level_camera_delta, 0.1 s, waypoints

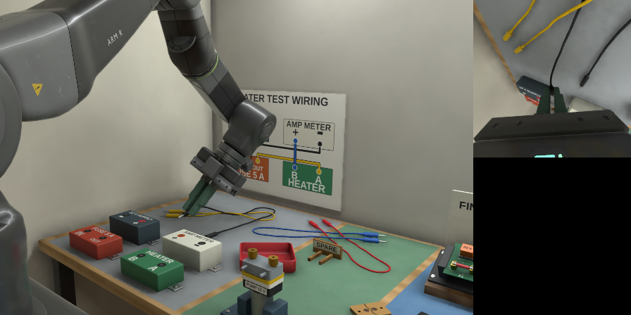R -96 291 894, -60 78 -17, 74 45 -50, 7. Base. Camera 347, 0 20 98, 100 0 0

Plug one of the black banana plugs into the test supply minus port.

R492485502524494512493 B500500500
